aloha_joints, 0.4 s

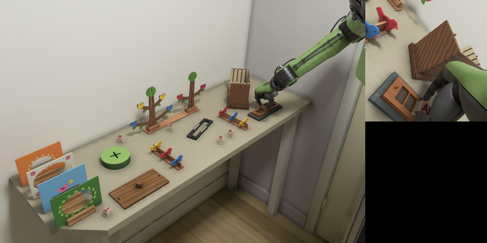R joints -42 56 91 -46 80, 207 -577 40, -21 -20 -96, 70 -72 0, 17, tips 16 24 124, 15 69 126, 7 43 66, -10 42 59. Torso joints 831. Base. Camera 572 789 818, 0 -84 -54, -100 -1 2
[-0.732, 0.974, 1.580, -0.806, 1.391, 0.18, 0.016, 0.024, 0.124, 0.015, 0.069, 0.126, 0.007, 0.043, 0.066, -0.010, 0.042, 0.059, 0.831, 0.000, 0.000, 0.000]

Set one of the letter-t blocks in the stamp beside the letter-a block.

[-0.750, 0.994, 1.597, -0.813, 1.416, 0.18, 0.015, 0.024, 0.124, 0.015, 0.070, 0.126, 0.006, 0.043, 0.073, -0.010, 0.041, 0.066, 0.831, 0.000, 0.000, 0.000]
